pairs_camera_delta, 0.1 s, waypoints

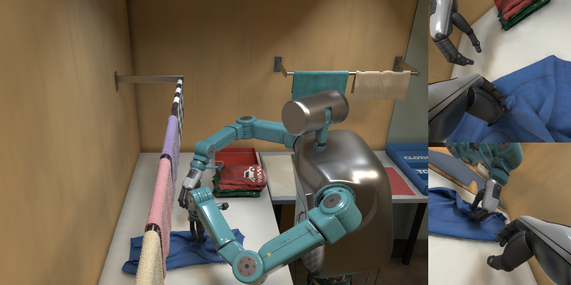R -96 241 1515, -9 95 31, -51 22 -83, 33, tips 15 22 124, 21 71 126, 4 71 125. L -51 353 1407, 11 97 21, 40 15 -90, 0, tips 14 -41 123, 21 -55 124, 4 -54 124. Base. Camera 986, 0 -89 -45

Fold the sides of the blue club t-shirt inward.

R: rotation rx=+0.5 ry=-0.5 rz=-0.5 grip=+1 thumb thumb_x=+0 thumb_y=+0 thumb_z=+0 index index_x=+0 index_y=-1 index_z=+0 middle middle_x=+0 middle_y=+0 middle_z=+0 | L: position x=+5 y=-2 z=+3 rotation rx=-0.3 ry=+3.6 rz=+1.8 thumb thumb_x=+3 thumb_y=-15 thumb_z=-6 index index_x=-1 index_y=+9 index_z=-4 middle middle_x=+0 middle_y=+4 middle_z=-1 | base forward=+0 left=+0 turn_left=+0.0
